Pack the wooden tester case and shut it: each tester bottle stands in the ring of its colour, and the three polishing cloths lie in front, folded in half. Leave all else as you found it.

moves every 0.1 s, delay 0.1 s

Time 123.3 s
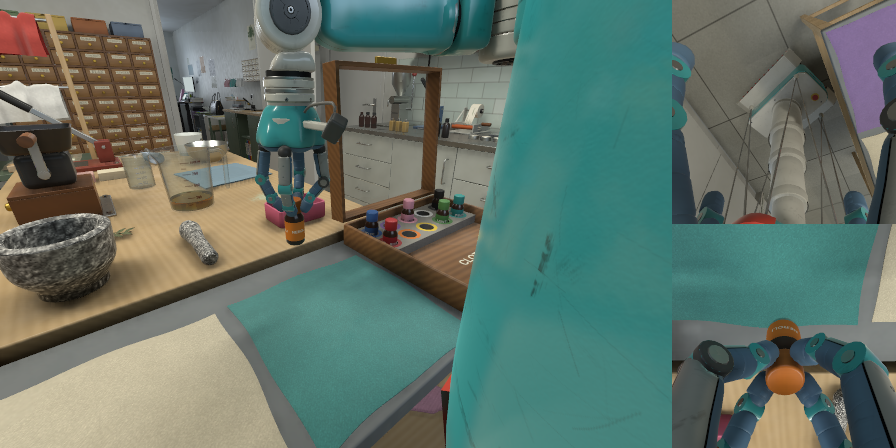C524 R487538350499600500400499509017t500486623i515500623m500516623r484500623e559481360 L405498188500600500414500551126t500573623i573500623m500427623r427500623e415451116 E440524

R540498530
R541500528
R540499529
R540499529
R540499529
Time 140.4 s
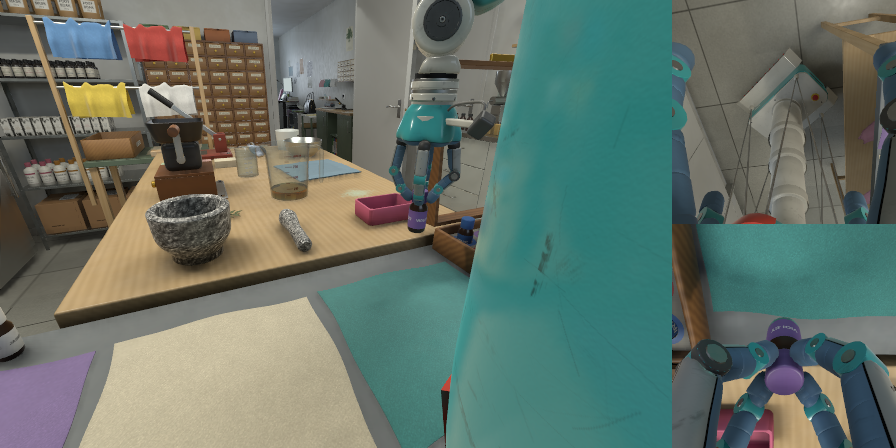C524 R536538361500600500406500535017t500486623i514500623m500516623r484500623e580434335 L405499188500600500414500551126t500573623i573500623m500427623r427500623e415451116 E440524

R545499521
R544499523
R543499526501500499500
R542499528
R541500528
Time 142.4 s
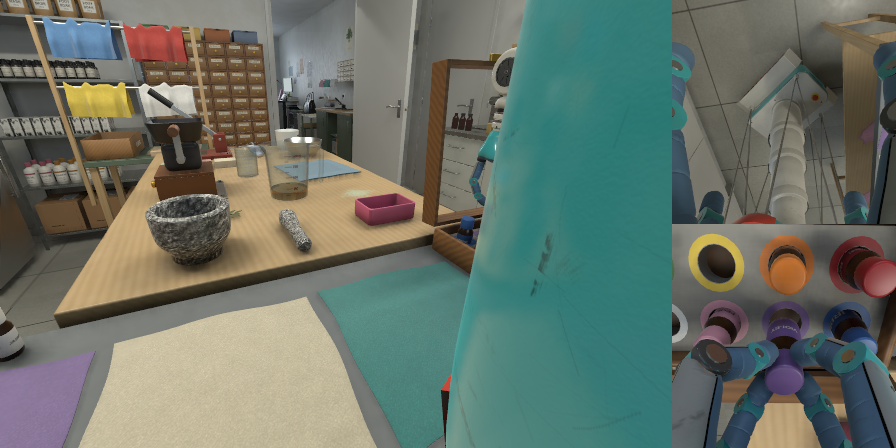C524 R573550384500600500406500535017t500486623i514500623m500516623r484500623e586442338 L405499188500600500414500551126t500573623i573500623m500427623r427500623e415451116 E440524

R500500499
R500502499
R500504499
R500505499
R500504500
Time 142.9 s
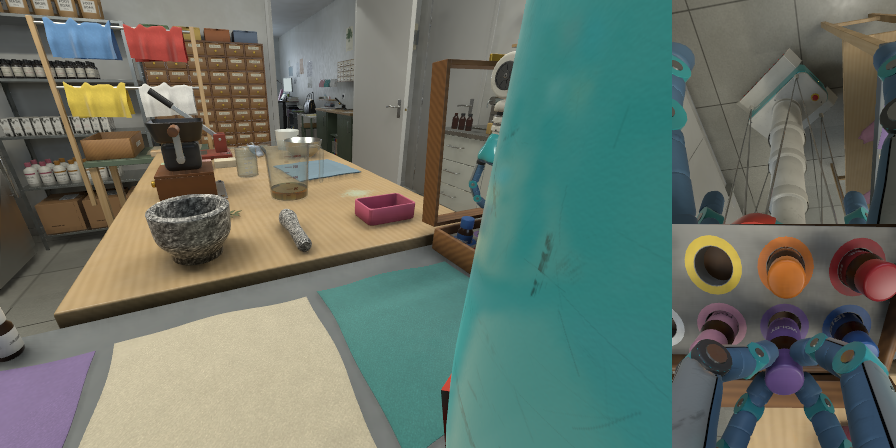C524 R573551384500600500406500535017t500486623i514500623m500516623r484500623e585443338 L405499188500600500414500551126t500573623i573500623m500427623r427500623e415451116 E440524

R500504500
R501504500
R501505500
R500505499
R500504499
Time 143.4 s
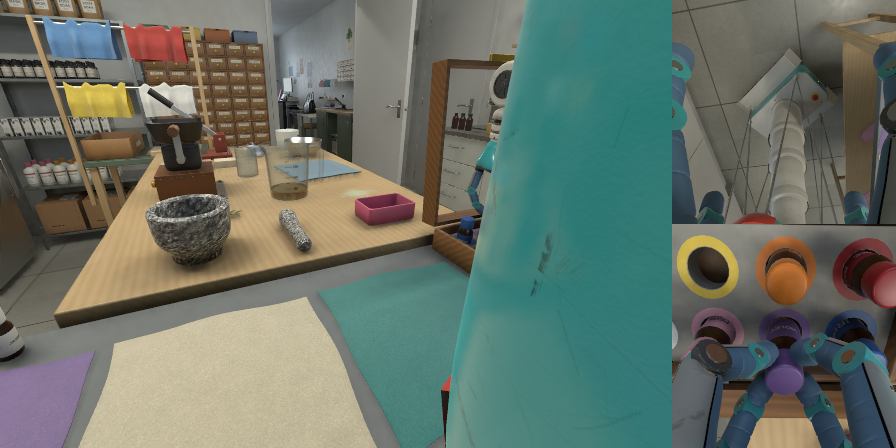C524 R573555384500600500406500535017t500486623i514500623m500516623r484500623e585445340 L405499188500600500414500551126t500573623i573500623m500427623r427500623e415451116 E440524

R501504500
R501504500
R500505500500500501500
R500504499
R500504499
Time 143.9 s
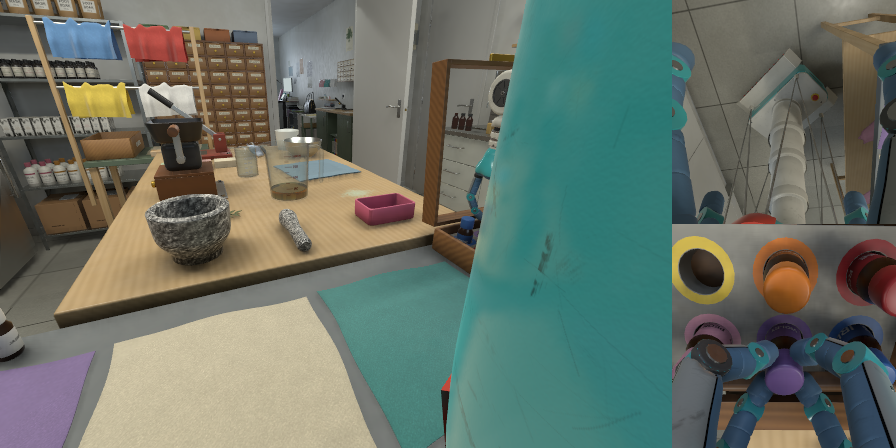C524 R573558384500600500406500535017t500486623i514500623m500516623r484500623e585446341 L405499188500600500414500551126t500573623i573500623m500427623r427500623e415451116 E440524

R500503500
R500499500
hold
hold
hold
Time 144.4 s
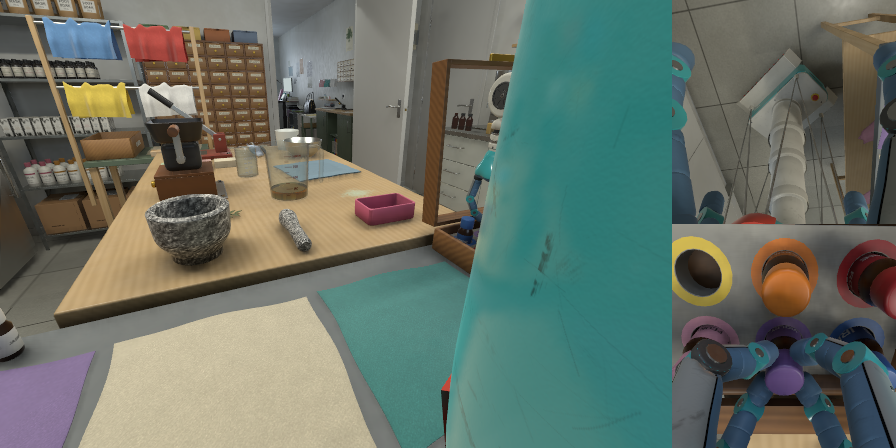C524 R573558384500600500406500535017t500486623i514500623m500516623r484500623e585447341 L405499188500600500414500551126t500573623i573500623m500427623r427500623e415451116 E440524

hold
hold
Rt500512494i483499491m500483491r517499491
Rt500505497i492500496m500492496r508500496
Rt500499500i501500500m500501500r499500500
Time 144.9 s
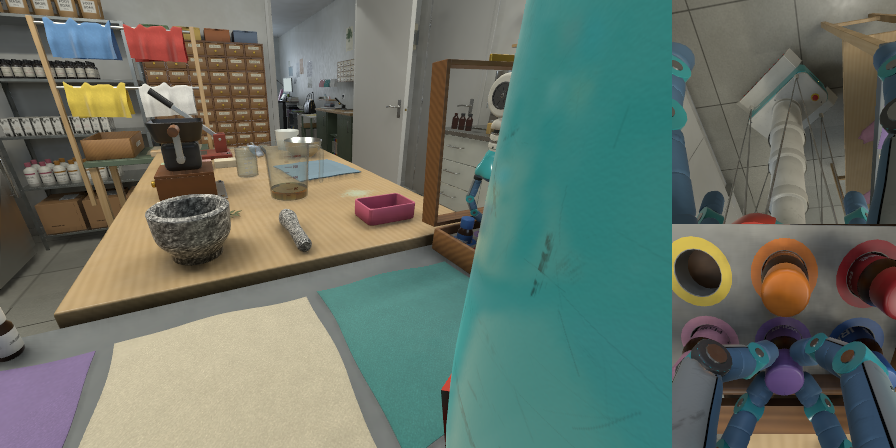C524 R573558384500600500406500535017t500486623i514500623m500516623r484500623e585447341 L405499188500600500414500551126t500573623i573500623m500427623r427500623e415451116 E440524

Rt500498500i502500500m500502500r498500500
Rt500497500i503500500m500503500r497500500
Rt500496500i503500500m500503500r497500500
Rt500491500i510500500m500509500r491500500
Rt500491500i510500500
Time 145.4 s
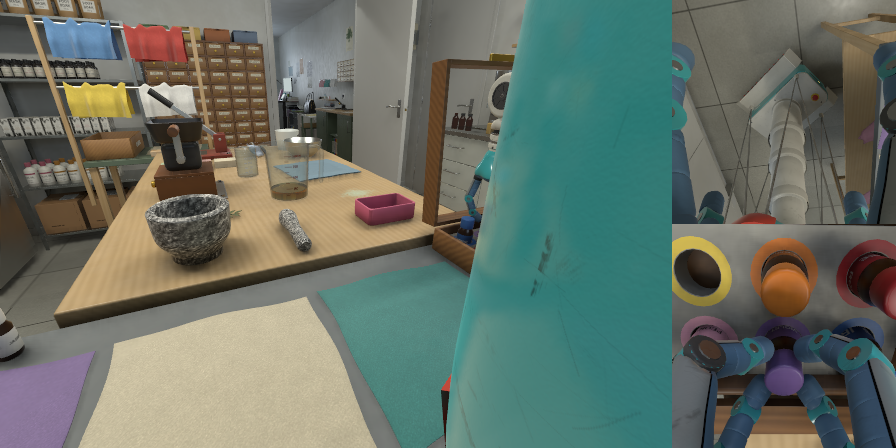C524 R573558384500600500406500535025t500481623i518500623m500520623r480500623e585447341 L405499188500600500414500551126t500573623i573500623m500427623r427500623e415451116 E440524

Rt500493500
hold
Rr498500500
hold
hold
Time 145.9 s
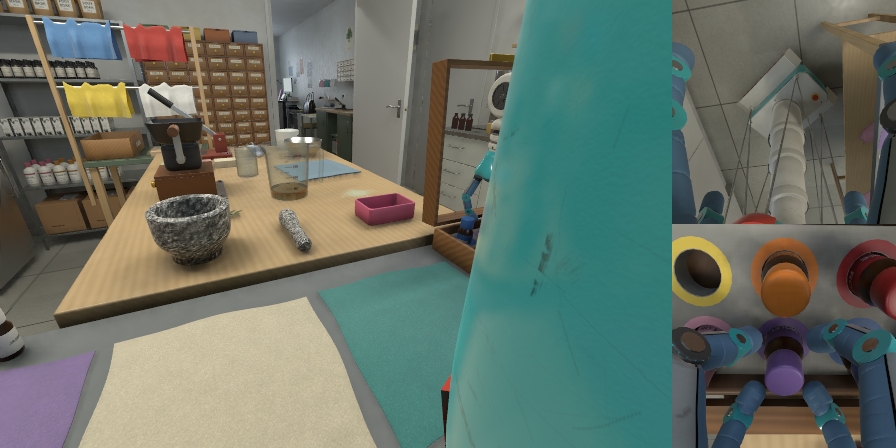C524 R573558384500600500406500535041t500473623i527500623m500527623r473500623e585447341 L405499188500600500414500551126t500573623i573500623m500427623r427500623e415451116 E440524

R501491500
R500483499
R496473497
R491468493
R479476483
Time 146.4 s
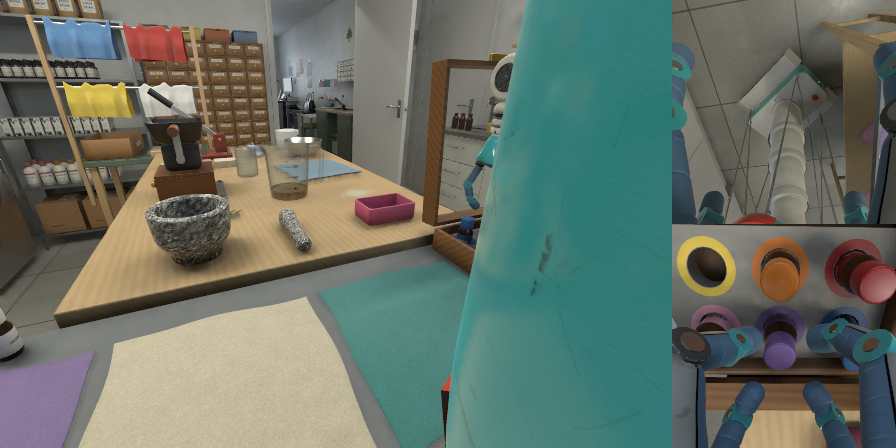C524 R572550383500600500406500535041t500473623i527500623m500527623r472500623e585443338 L405499188500600500414500551126t500573623i573500623m500427623r427500623e415451116 E440524

R467490474
R461497471
R460499472
R459499475
R457499478499500500500
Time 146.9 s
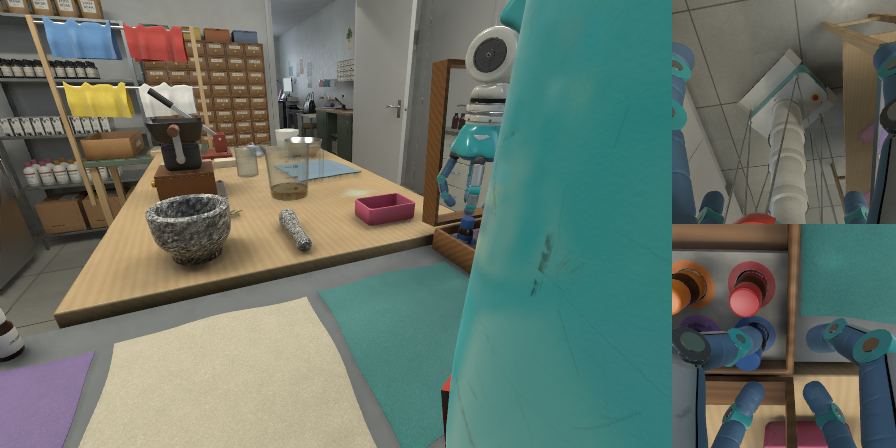C524 R553546369500600501406500534041t500473623i527500623m500527623r472500623e583436335 L405499188500600500414500551126t500573623i573500623m500427623r427500623e415451116 E440524

R456499480
R455499481
R455499482
R455499482
R456499481
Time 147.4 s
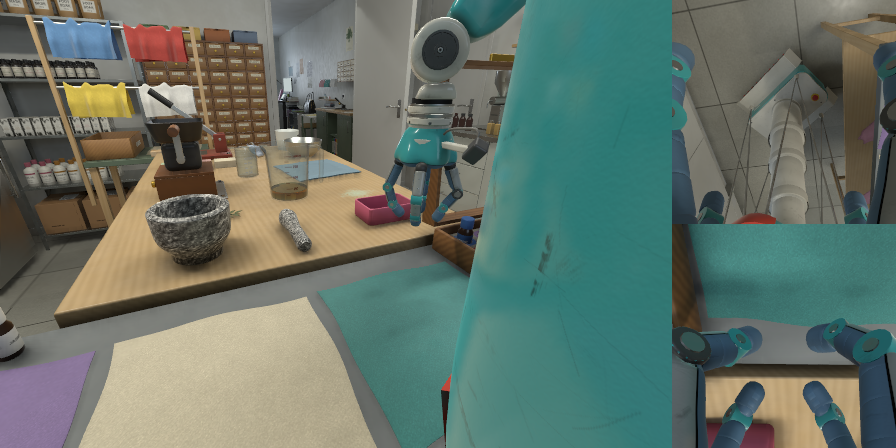C524 R528546359501600500406500534041t500473623i527500623m500527623r472500623e580443342 L405499188500600500414500551126t500573623i573500623m500427623r427500623e415451116 E440524

R456499482
R455499482
R455499482
R456499482
R456499482500499500500
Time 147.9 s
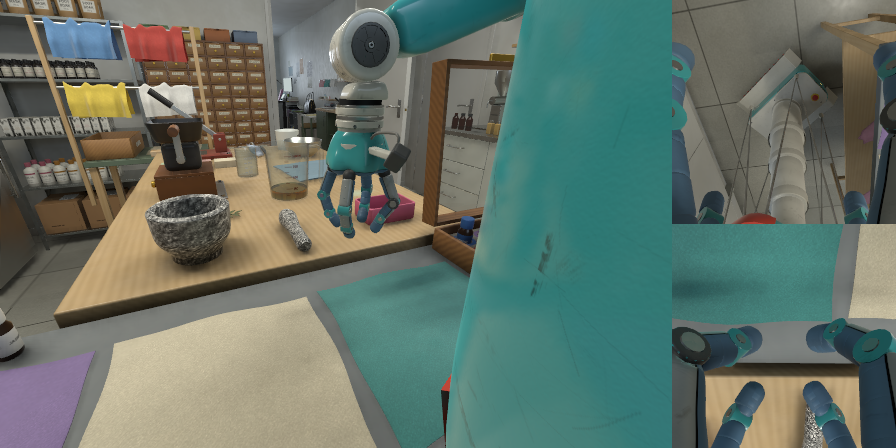C524 R504546349500600500406500535041t500473623i527500623m500527623r472500623e574466354 L405499188500600500414500551126t500573623i573500623m500427623r427500623e415451116 E440524

R455498482
R455499482e454533510
R456499482e453527506
R456499481
R455499481
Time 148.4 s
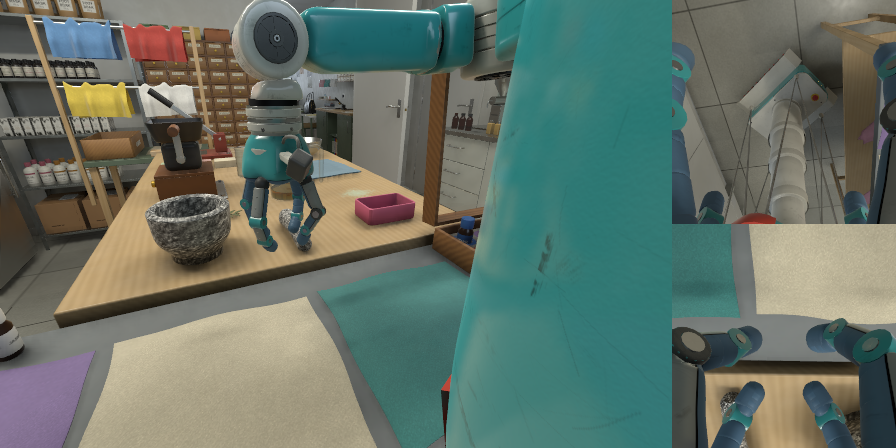C524 R479546339501600500406500534041t500473623i527500623m500527623r472500623e551487361 L405499188500600500414500551126t500573623i573500623m500427623r427500623e415451116 E440524

R455499482
R456499482
R456499482
R456499482
R455499482
